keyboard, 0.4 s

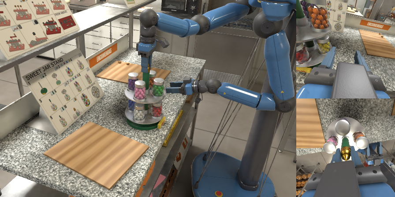R 13 491 1136, 0 100 0, 36 0 93, 31. L 145 645 1255, -90 26 36, 37 0 93, 61. Base. Camera 1623, 2 50 87, 100 -4 0

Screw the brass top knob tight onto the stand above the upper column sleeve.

R> e16 x31
